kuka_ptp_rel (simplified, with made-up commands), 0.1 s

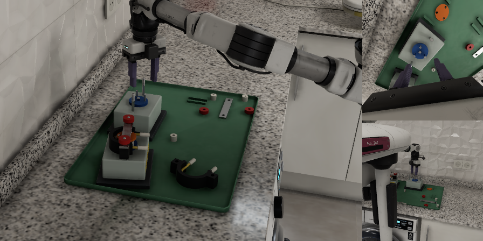R joints -41 111 97 75 68 89 1, 839 30 1053, 0 0 -100, -55 -84 0, 58. Torso joints 663. Base. Camera 255 1425 1762, 28 -83 -48, -94 -34 5

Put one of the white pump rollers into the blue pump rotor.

PTP_REL {A1 -3.65, A2 -0.34, A3 -1.81, A4 5.14, A5 0.27, A6 -0.29, A7 -0.95}
GRIP(33.5)
